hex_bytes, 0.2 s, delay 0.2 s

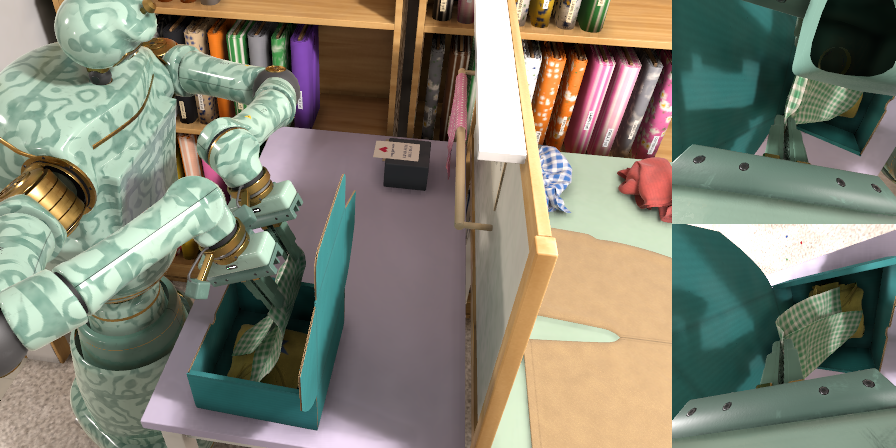R -96 699 611, 44 90 -2, -88 44 18, 3. L -74 694 712, 42 90 -16, -88 44 18, 4. Base. Camera 944, 0 66 75, 100 0 0

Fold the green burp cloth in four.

7CF7DB6FC7ED8007FCF2C7FA7D26F07E37FE7E9FD5800800800
